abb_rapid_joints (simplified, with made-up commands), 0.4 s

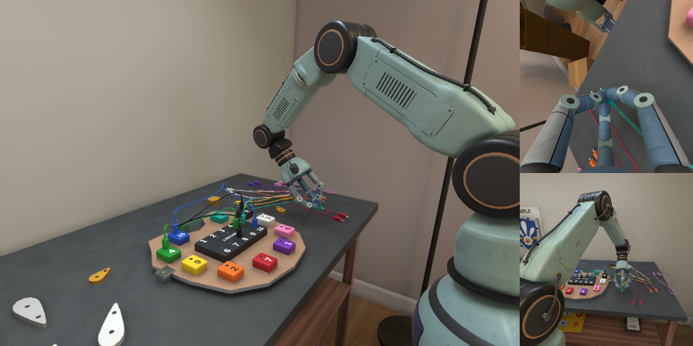R joints 20 43 83 -12 84 -18, 348 -212 824, -67 -3 -74, 74 4 -67, 3, tips 0 -6 144, 11 3 145, -10 3 145. Torso joints 189. Base. Camera 34 569 1143, 53 -80 -27, -83 -56 3
MoveAbsJ [20.5,42.6,82.9,-12.2,83.7,-18.5], v10, fine, tool0;
g_MoveTo 2.7;
Set_thumb [0.0,-6.3,144.2];
Set_index [10.6,2.9,144.5];
Set_middle [-10.4,2.8,144.6];
Set_torso [188.6];
Set_base [0.0,0.0,0.0];

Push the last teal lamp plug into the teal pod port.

MoveAbsJ [18.9,39.5,83.2,-10.4,83.9,-11.9], v80, fine, tool0;
g_MoveTo 10.3;
Set_thumb [0.0,7.7,135.1];
Set_index [-14.4,-6.1,126.5];
Set_middle [14.6,-6.2,126.6];
